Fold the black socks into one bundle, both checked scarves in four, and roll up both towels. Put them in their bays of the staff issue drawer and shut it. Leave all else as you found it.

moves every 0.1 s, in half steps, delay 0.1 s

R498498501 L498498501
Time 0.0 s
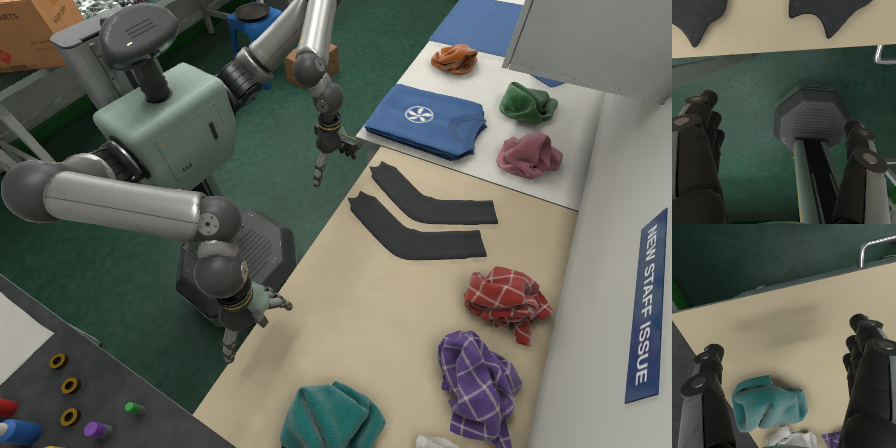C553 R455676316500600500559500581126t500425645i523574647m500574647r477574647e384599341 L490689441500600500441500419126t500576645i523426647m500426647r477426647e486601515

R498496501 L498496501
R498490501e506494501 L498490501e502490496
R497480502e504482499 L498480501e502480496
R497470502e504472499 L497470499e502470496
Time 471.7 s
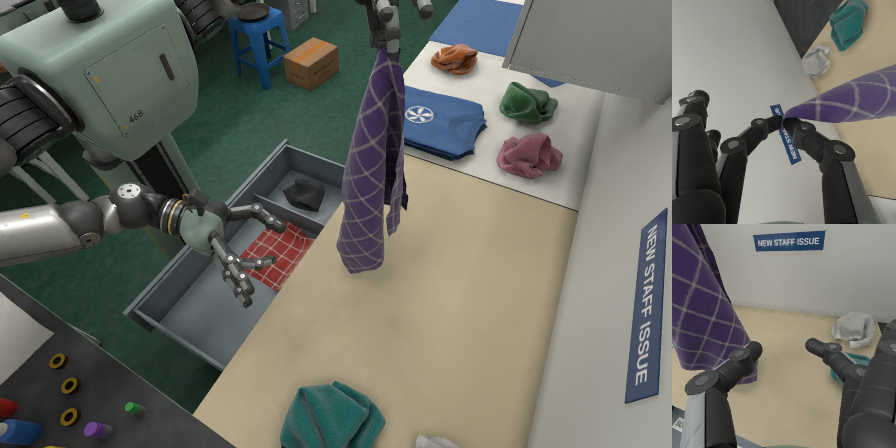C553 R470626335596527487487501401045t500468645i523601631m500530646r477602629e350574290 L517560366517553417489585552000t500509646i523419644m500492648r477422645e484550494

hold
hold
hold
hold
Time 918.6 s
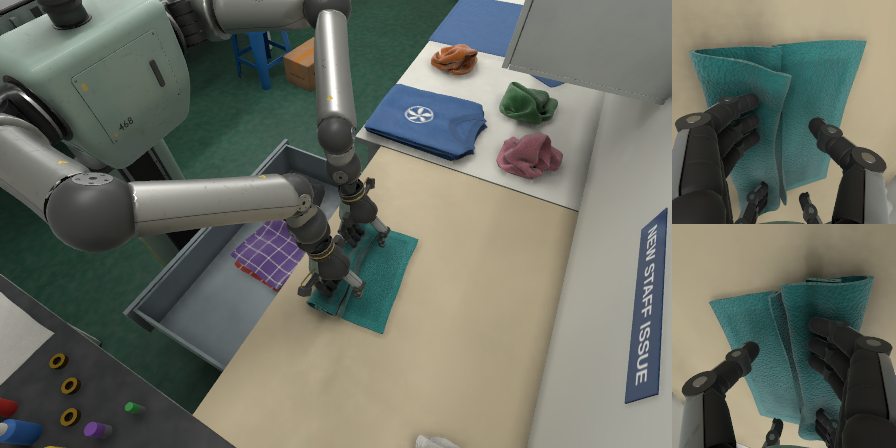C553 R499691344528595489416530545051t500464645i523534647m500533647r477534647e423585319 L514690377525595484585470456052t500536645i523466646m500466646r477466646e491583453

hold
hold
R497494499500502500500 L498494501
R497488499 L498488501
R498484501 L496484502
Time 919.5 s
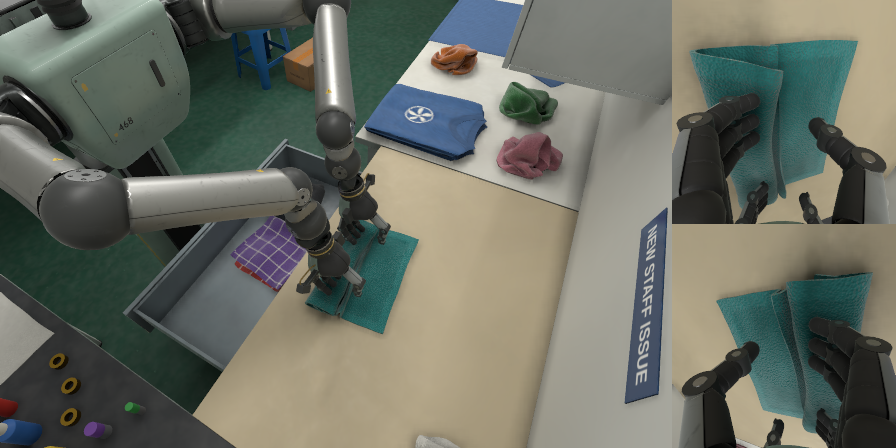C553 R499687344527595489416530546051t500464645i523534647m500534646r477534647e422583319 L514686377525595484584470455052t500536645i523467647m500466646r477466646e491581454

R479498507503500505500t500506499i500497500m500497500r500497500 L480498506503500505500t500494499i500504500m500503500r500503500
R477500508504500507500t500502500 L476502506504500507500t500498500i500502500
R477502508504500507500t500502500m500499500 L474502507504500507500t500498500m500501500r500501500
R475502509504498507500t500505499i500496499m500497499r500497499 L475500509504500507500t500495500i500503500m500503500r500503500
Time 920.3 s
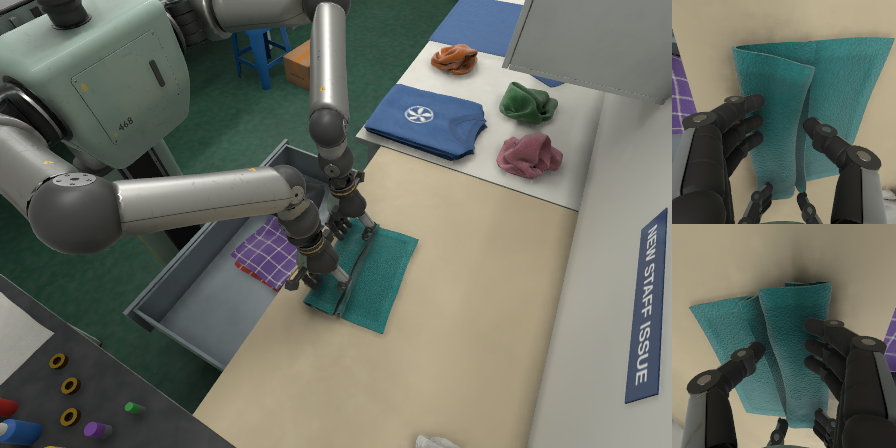C553 R490688347518598494414519547042t500471644i523529647m500530647r477529646e421582317 L505687380515598489587481454042t500530645i523472646m500470646r477471646e491581454

R477502508506500511500t500500501i500499500m500499500r500500501 L476502506506500511500t500497500i500503500m500504500r500504500
R482506505506500511500t500503500i500498500m500498500r500498500 L482504505506500511500i500502500m500501500r500501500
R488508504505500509500t500500501i500499500m500499500r500499500 L488508504505500509500t500499500i500501500
R493510504505500509500t500501500 L493510504505500509500
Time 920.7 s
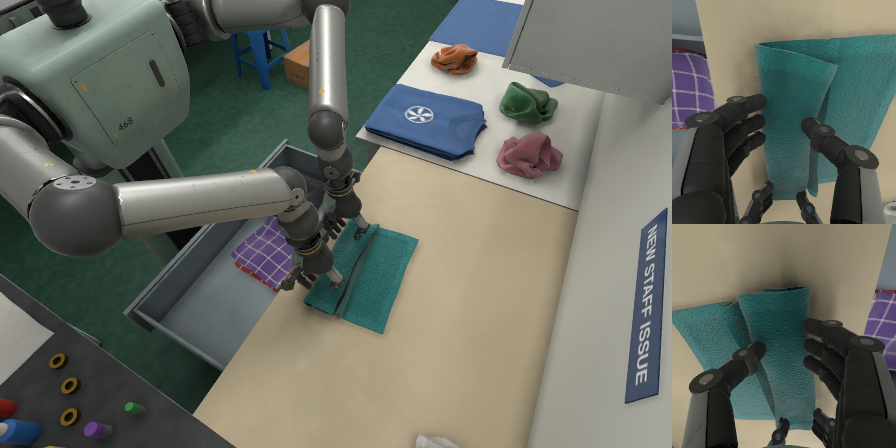C553 R486689348510599498413510547038t500472645i523527646m500528646r477528647e421583317 L500688381508599492588489454037t500527645i523474646m500473646r477473646e491581453

R493510504505500509500t500504499i500498500m500498500r500497500 L494512506505500509500m500502500r500501500
R491510505505500509500t500500499i500499500r500498500 L493510504505500509500
R493510504505500509500t500499500r500499500 L493508504505500509500
R495510503 L495508503
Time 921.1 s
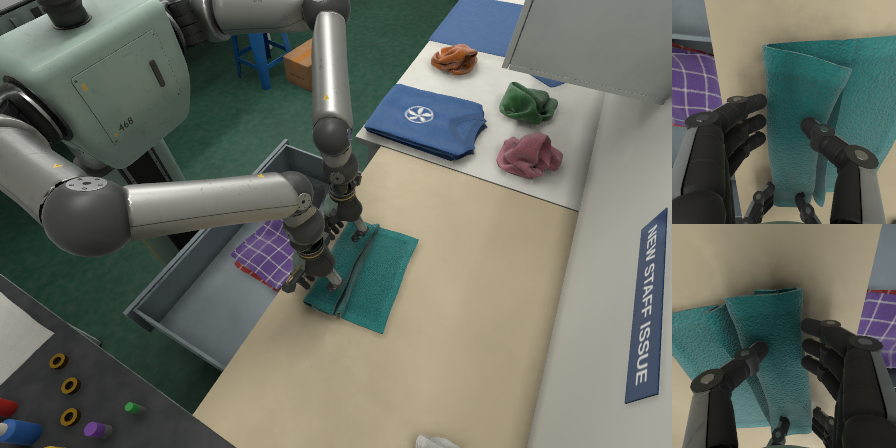C553 R485691349504600501412503548035t500474644i523526646m500526646r477526647e422585318 L499691382501600496588497453035t500527645i523474646m500474646r477473646e491583451

R496508500501500502500 L496508502
R497506499 L498508501
R498508501501500502500 L498508501501500502500
R498508501 L498508501
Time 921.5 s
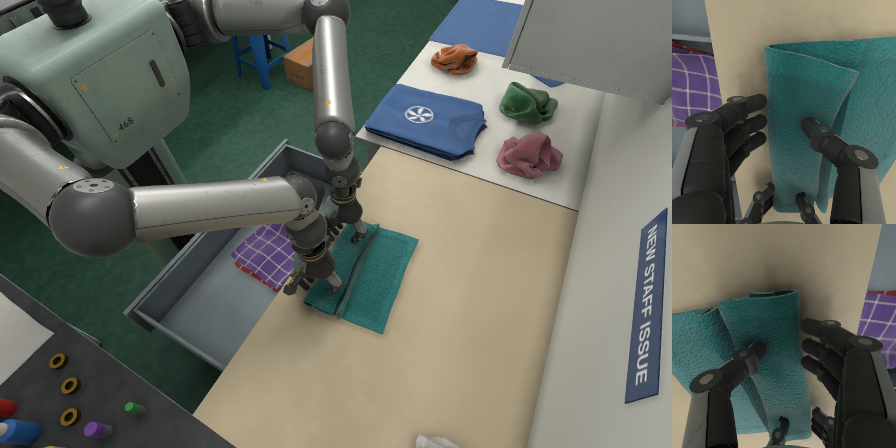C553 R485693349502600502412501547036t500473645i523526646m500526646r477526647e423586319 L499693382500600497588499453035t500527645i523474646m500474646r477474646e491585450

R498508501 L498508501
R498510501 L498508501
R497508499 L498508501503500501500
R497506499501500502500
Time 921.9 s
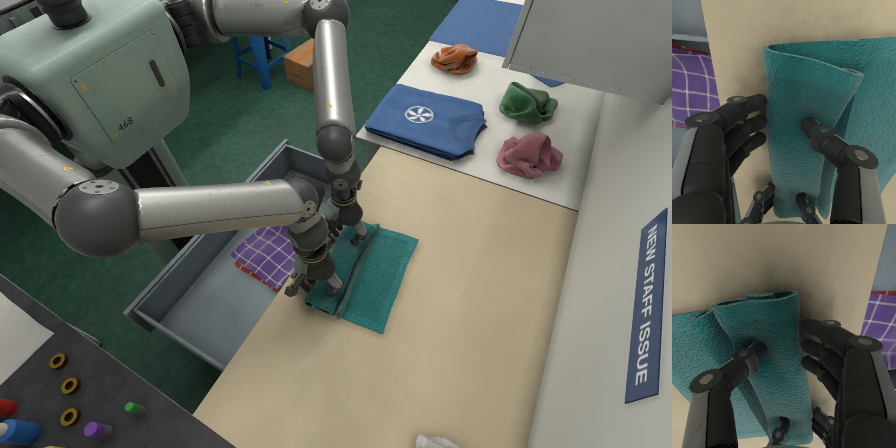C553 R485695350502600502412500548035t500473644i523526646m500526646r477526647e423588319 L499694382499600497588499453035t500527645i523474646m500474646r477474646e491586449

Rt500499501 Lt500501501
hold
hold
R495504503 L496502502
R493504504e504496507 L493504504
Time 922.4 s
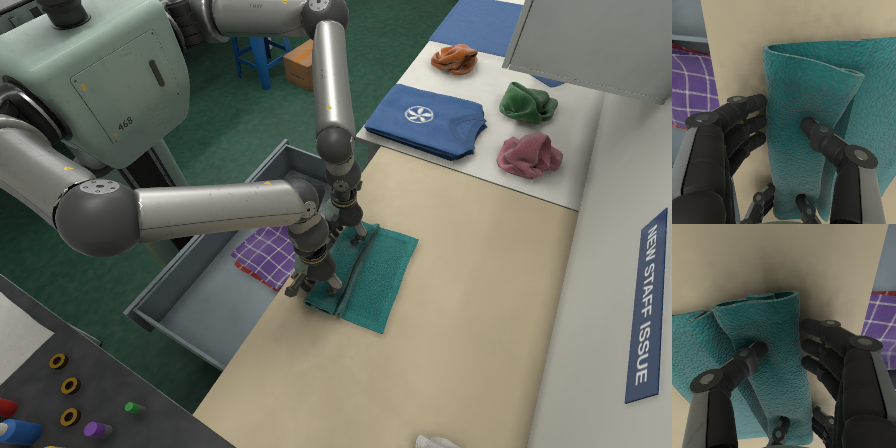C553 R485695350501600503412500548035t500473645i523526646m500526646r477526647e423588319 L499695382499600498588500453035t500527645i523474646m500474646r477474646e490587448

R490504503e502496504 L491504505
R489506506t500499501e501506502 L491502505
R488506507 L491504505e499496498
R487504505 L491504505
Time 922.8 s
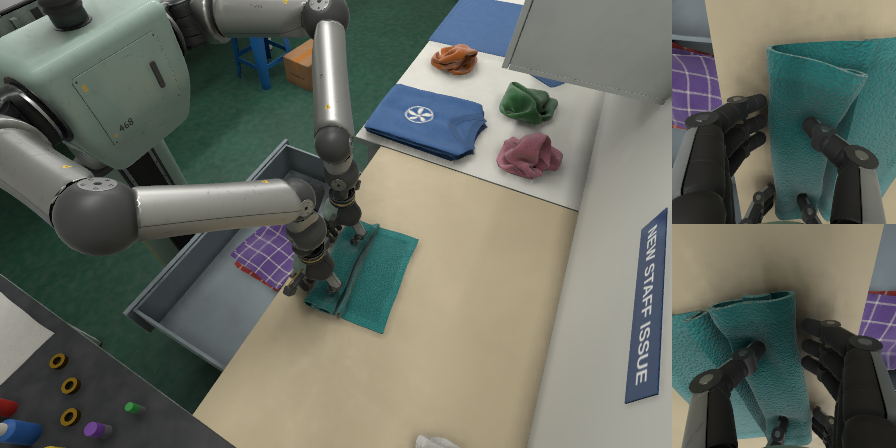C553 R484695350502600502412500548038t500471645i523526646m500526646r477526647e423587319 L498695382499600498588499453037t500529645i523474646m500474646r477474646e490587449

R487506505t500502500 L489504506
R488506507t500503500 L489504506t500497500
R484506508 L488504507
R482506509t500505499 L484504508t500496499
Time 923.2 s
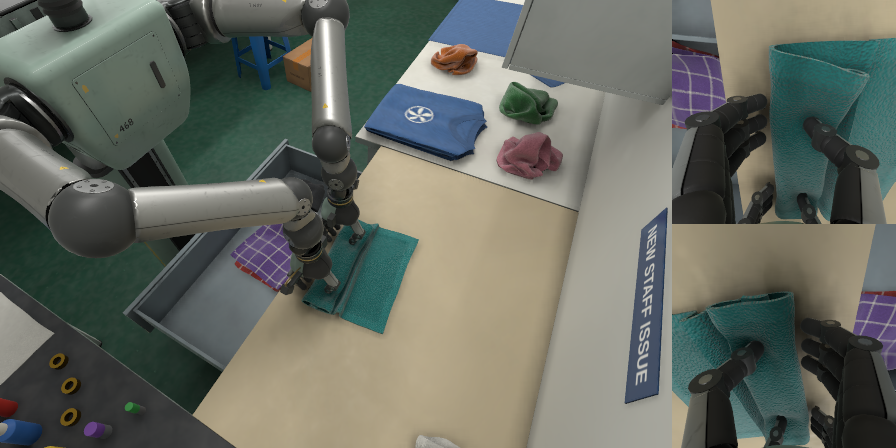C553 R482695351502600502412500548039t500469646i523526646m500526646r477526647e422587319 L497695383500600498588499453038t500530646i523474646m500474646r477474646e490585449

R480504509 L482504509
R480504509t500506499 L482504509t500496499
R480504509 L482504509t500496499
R481504508t500505499 L484504508
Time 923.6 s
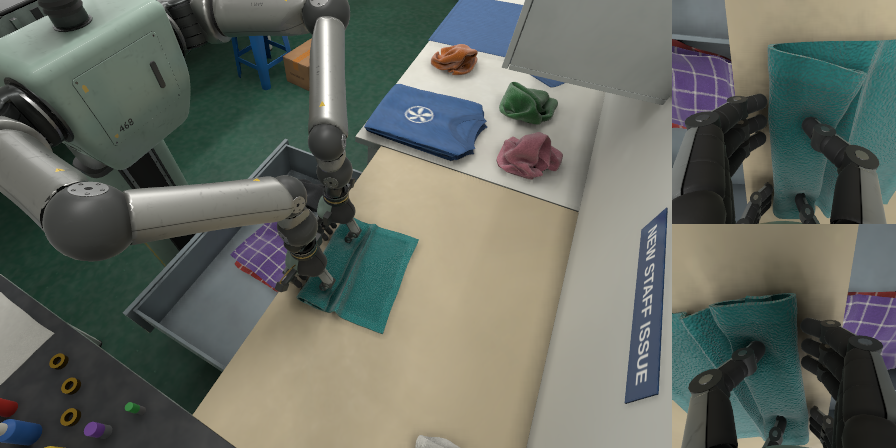C553 R479695352502600502412500548037t500471645i523526646m500526646r477526647e421587317 L494695384499600498588499453036t500529645i523474646m500474646r477474646e491585450

R482504509t500505499 L484504508
R481504510 L484504508t500496500
R481504510 L484504508
R480504509t500504500 L482504509
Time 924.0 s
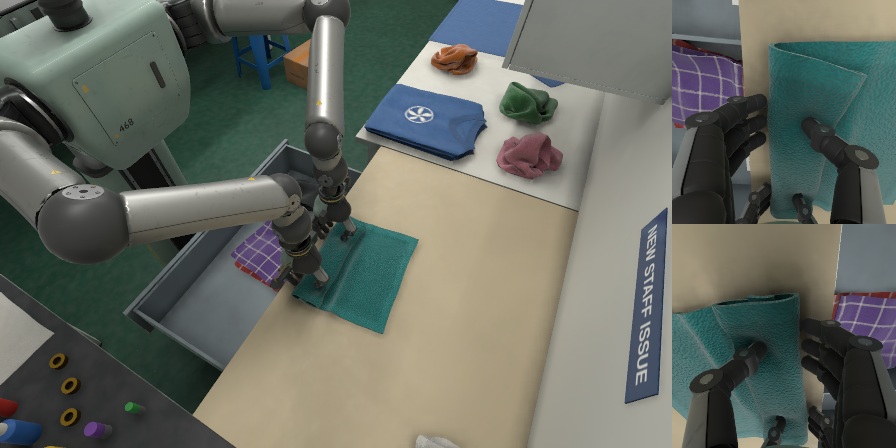C553 R476695354501600502412500548035t500473645i523526646m500526646r477526647e421586316 L492695385499600498588499453035t500527645i523474646m500474646r477474646e491585451

R481504508 L482504509
R481504508t500503500 L484504508
R481504508 L484504508
R480504509 L482504509
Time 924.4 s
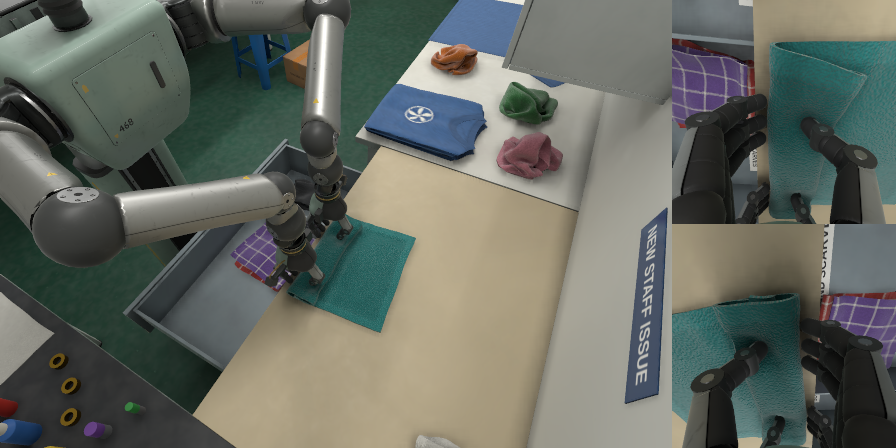C553 R473695355501600502412500548035t500474645i523526646m500526646r477526647e420586315 L489695387499600498588499453035t500527645i523474646m500474646r477474646e491585452

R481502510t500502500 L482504509
R482502509501498502500 L482504509t500498500
R482504509 L484504508
R481504508t500502500 L484504508
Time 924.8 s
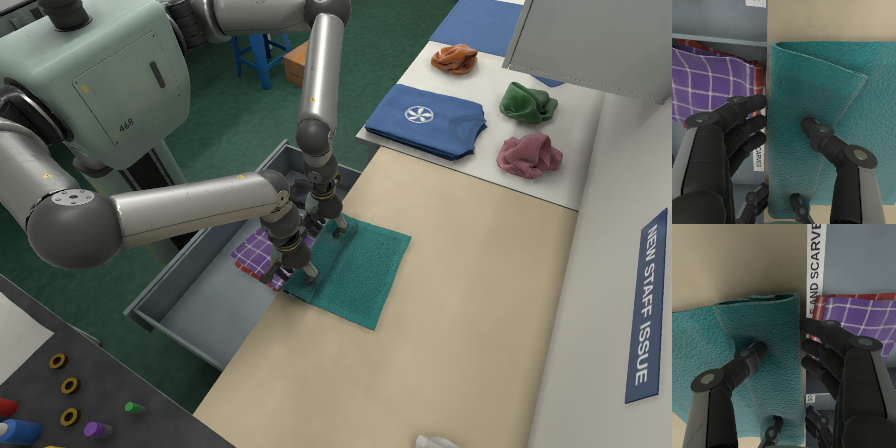C553 R470695357501600502412500547035t500473645i523526646m500526646r477526647e419586314 L487695388499600498588499453035t500527645i523474646m500474646r477474646e491585454

R480504509 L482504509
R480502509t500502500 L482504509
R481502510 L484504508
R482504509t500501500 L484506508
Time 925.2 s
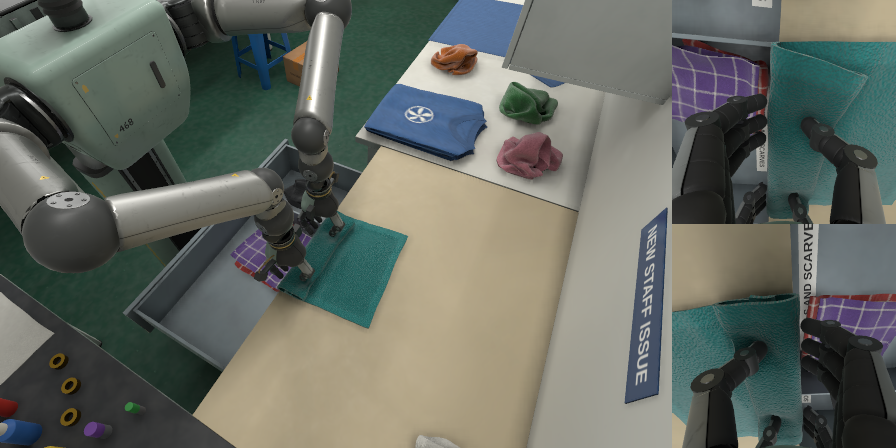C553 R467695358501600503412500547035t500473645i523526646m500526646r477526647e418586313 L484695389500600498588499453035t500527645i523474646m500474646r477474646e492585454

R482504509 L482506509
R481502508 L482504509
R480502509 L482504509
R480504509 L482506509
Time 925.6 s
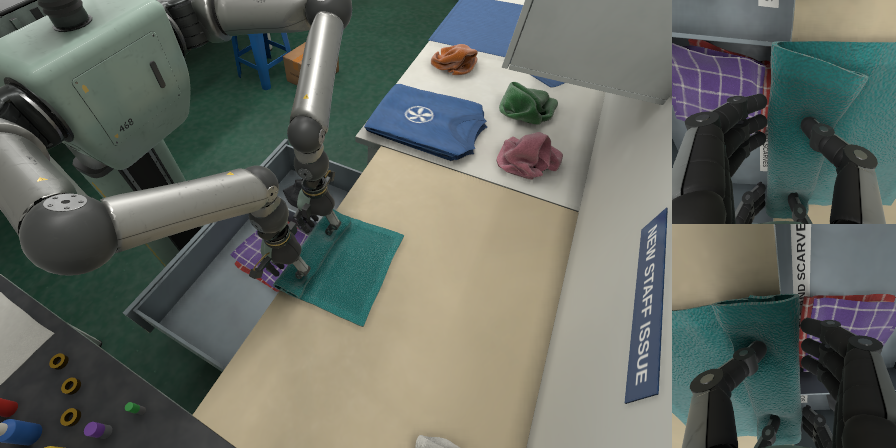C553 R464695360501600503412500547036t500472645i523526646m500526646r477526647e417586312 L481695390499600498588499453035t500527645i523474646m500474646r477474646e492585455

R482504509 L482506509t500498499
R481502508 L482504509501502502500
R481502508 L482504509
R483504507t500503499 L484504508
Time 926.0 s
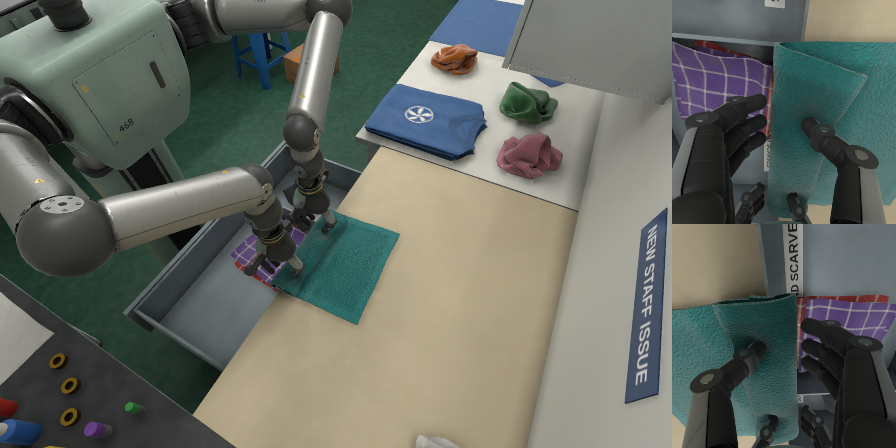C553 R461695361501600503412500547036t500472645i523526646m500526646r477526647e417586311 L479695392500600498588499453035t500528645i523474646m500474646r477474646e492585456

R488504507
Lt500498500
hold
Rt500502500
R496502500500500500500t500501500i500501500r500501500 L496504505500500500500m500499500
